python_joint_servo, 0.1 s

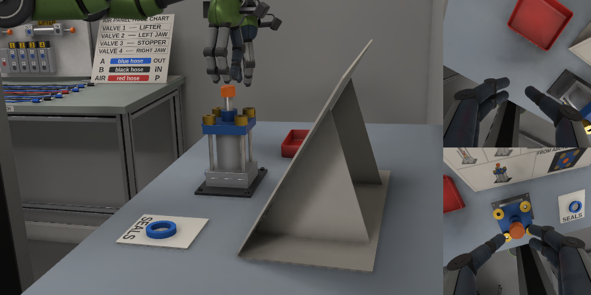R joints -20 16 92 30 -88 124, 539 1 220, -1 -7 -100, -17 -98 7, 35, tips 0 -27 145, 12 25 147, -12 25 147. L joints 6 5 98 34 -90 114, 519 211 175, -3 6 -100, 43 -90 -7, 23, tips 0 21 145, 12 -20 147, -12 -20 147. Torso joints 839. Base. Camera 836 -1016 387, -29 92 -28, 96 28 -5
right.servo_j([-0.358, 0.279, 1.599, 0.532, -1.535, 2.172])
right.gripper.move(0.035)
right.move_thumb(0.000, -0.027, 0.145)
right.move_index(0.012, 0.025, 0.147)
right.move_middle(-0.012, 0.025, 0.147)
left.servo_j([0.096, 0.094, 1.712, 0.587, -1.563, 1.985])
left.gripper.move(0.023)
left.move_thumb(0.000, 0.021, 0.145)
left.move_index(0.012, -0.020, 0.147)
left.move_middle(-0.012, -0.020, 0.147)
torso.move(0.839)
base.move(0.000, 0.000, 0.000)

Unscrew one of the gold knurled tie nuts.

right.servo_j([-0.358, 0.270, 1.567, 0.533, -1.498, 2.149])
right.gripper.move(0.034)
right.move_thumb(0.000, -0.027, 0.146)
left.gripper.move(0.024)
